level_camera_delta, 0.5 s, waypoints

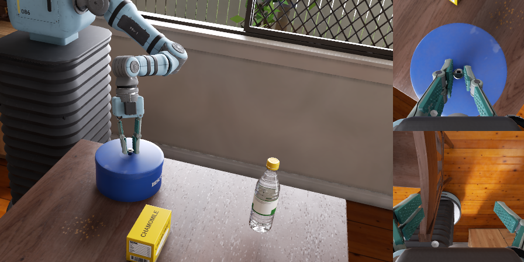R -817 608 1099, 0 100 0, -96 0 26, 120. L -130 699 1101, 11 93 -35, -95 0 -32, 20. Camera 824, 4 49 87, 100 -9 0

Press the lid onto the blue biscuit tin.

R500500500 L500518500500500500480
